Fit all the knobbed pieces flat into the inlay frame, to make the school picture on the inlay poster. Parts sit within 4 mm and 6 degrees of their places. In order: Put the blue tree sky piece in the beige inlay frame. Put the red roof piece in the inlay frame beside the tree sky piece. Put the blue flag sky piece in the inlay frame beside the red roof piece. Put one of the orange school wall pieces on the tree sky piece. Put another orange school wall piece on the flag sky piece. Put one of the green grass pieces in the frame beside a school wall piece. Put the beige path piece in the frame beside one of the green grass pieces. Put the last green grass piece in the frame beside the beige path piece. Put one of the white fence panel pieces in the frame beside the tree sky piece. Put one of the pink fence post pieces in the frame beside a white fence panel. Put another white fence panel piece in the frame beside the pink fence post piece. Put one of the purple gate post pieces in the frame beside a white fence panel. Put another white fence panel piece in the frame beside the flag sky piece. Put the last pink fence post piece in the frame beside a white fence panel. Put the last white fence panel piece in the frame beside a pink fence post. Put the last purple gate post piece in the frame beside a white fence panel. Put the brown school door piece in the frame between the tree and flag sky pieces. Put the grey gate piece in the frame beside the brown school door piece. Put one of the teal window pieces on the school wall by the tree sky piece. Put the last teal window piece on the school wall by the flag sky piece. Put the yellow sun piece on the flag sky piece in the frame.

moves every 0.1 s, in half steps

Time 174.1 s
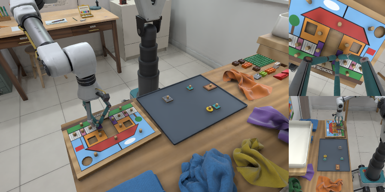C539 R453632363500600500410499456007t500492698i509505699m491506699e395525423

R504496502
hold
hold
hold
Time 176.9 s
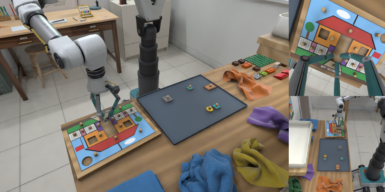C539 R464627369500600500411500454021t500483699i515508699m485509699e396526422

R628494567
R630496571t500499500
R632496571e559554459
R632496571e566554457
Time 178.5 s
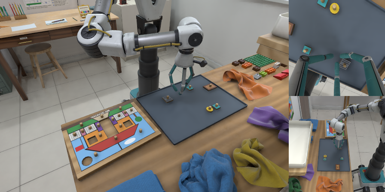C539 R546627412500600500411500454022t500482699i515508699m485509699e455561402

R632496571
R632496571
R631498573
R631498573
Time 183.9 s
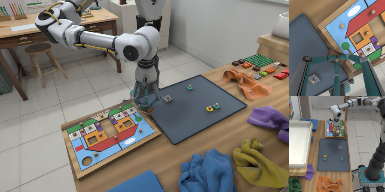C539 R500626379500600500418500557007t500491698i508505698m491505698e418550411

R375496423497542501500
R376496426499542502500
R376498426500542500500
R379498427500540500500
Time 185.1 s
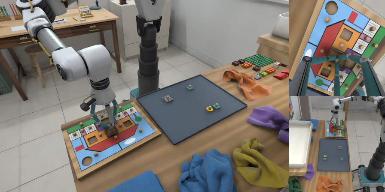C539 R466632358500600500449500586007t500491698i508505698m491505698e403538419

hold
hold
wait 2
R501500503504502500500
R499504502508502502500
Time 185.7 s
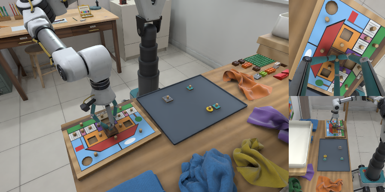C539 R466632358500600500449500586007t500491698i508505698m491505698e403538418

R500506500
R500508500
R501508503
R501508503
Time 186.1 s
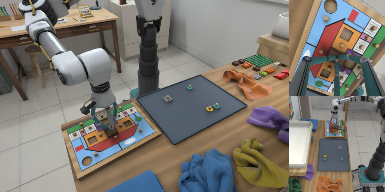C539 R466633358499600503450497586007t500491698i508505698m491505698e405540418

R499508502
R500508500
hold
hold
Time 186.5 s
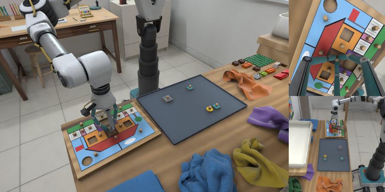C539 R466635358499600503450497586007t500491698i508505698m491505698e405541417

Rt500510497m518490492
R501498503
hold
R501498503500502500500
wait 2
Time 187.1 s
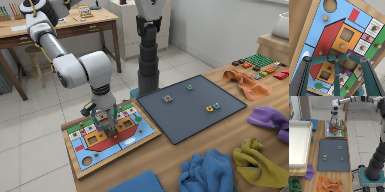C539 R466635358499600503450497587007t500491698i508505698m491505698e405541417

Rt500508497i487494495m514493494
R501496503t500503499i496498498m505497498
R501494503t500499500i501500500m499500500
R501492503t500499500i501501500m499501500
R501482503t500498500i501501500m498501500
R503468503t500498500i502501500
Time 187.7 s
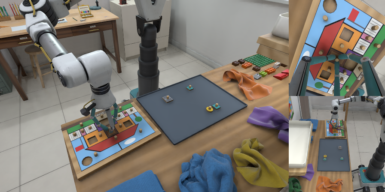C539 R466634358499600503450497587012t500488698i510506699m489507699e405541417

R514456513498496499500t500497500i502501500m498501500
R530452527498494499500t500497500i503502500m498501500
R555462547500490500500t500497500m497501500
R577476566500488500500t500498501i502502501
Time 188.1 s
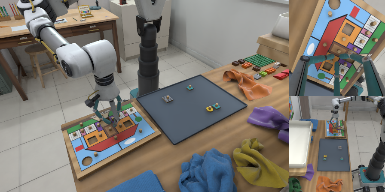C539 R471628362499600503447498585019t500484698i513508699m486508699e404539417

R598488580500486500500t500498501i502501501m498501501
R607494588498486499500
R612496593498486499500
R612496595498486499500
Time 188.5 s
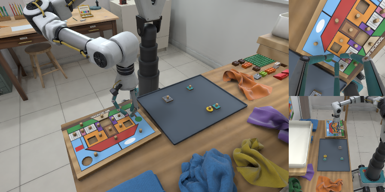C539 R487627375500600502441498581022t500483699i515508700m485509700e408543415

R612496595500486500500
R612496595500486500500
R612498595500486500500
R612498595498484499500
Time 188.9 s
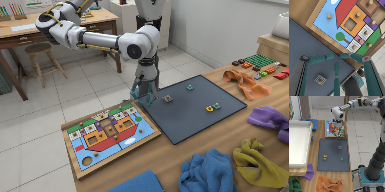C539 R505627390499600501435499576022t500483699i515508700m485509700e418551412

R613498594498484499500
R613500594498486499500
R607510588498486499500
R597520582498486499500
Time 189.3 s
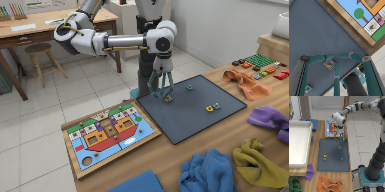C539 R522628404500600500429500571022t500483699i515508700m485509700e432560409

R572526564498488499500
R548526544
R525518522500496500500
hold
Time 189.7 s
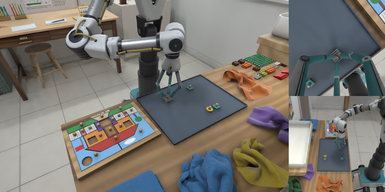C539 R529632410499600500426500567022t500483699i515508700m485509700e441566409

hold
R503500503
hold
hold
R501512503t500502500i498499500m503498500
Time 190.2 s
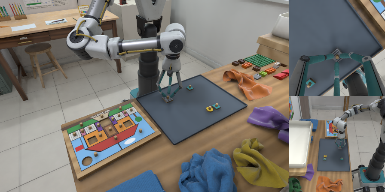C539 R530633410500600500426500567022t500483699i515508700m485509700e441567409

R501524503t500505500i496498500m505497500
R501526503m505497500
R499520502t500505500i496497500m505497500
Rt500501500i498499499m503499499
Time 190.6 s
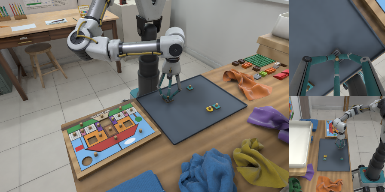C539 R530637410500600500426500567010t500489699i511506700m490505700e441568410

Rt500506498i491495497m509495497
Rt500512495i485492493m515491493
R501496503t500515494i481490492m518489491
R501488503i482490492m518490492
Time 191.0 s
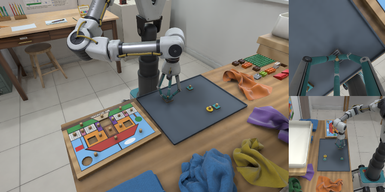C539 R530637410500600500426500567007t500491698i509505699m492504699e441568410

R501476503t500513495
R499460502500496500500
R494448499500492500500
R476444489500476500500i482489492
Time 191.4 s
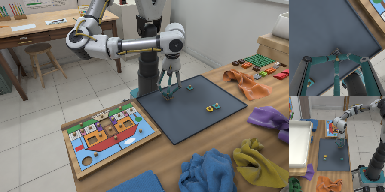C539 R529631410500600500424500565007t500491698i509505699m492504699e441566409

R458448476500460500500
R431464459500446500500
R407480449500436500500
R391490439500432500500
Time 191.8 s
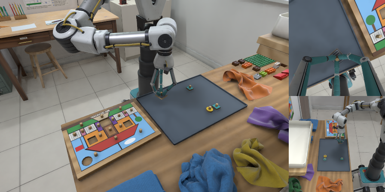C539 R518626404500600500409500541007t500491698i509505699m492504699e432558407

R384494436500430500500
R383496433500430500500
R383496433500430500500
R383496433500430500500
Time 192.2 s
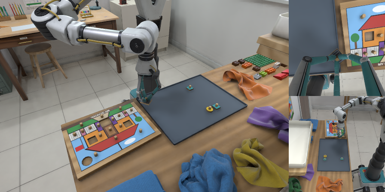C539 R500626393500600500400500505007t500491698i509505699m492504699e416547411

R383496433500428500500
R383496433500428500500
R382496435500428500500
R382498435500430500500
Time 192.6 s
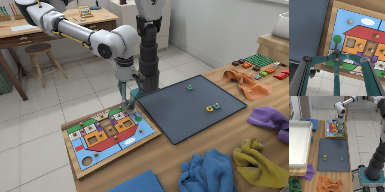C539 R482626383500600501406500467007t500491698i509505699m492504699e404536417

R382498435498430499500
R387498435498430499500
R395502441498430499500
R418512454497440501500
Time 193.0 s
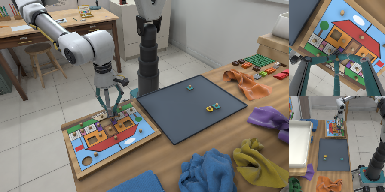C539 R465626372500600500424501435007t500491698i509505699m492504699e396527422

R443524470499452502500
R470530484499468502500
R485528493
hold
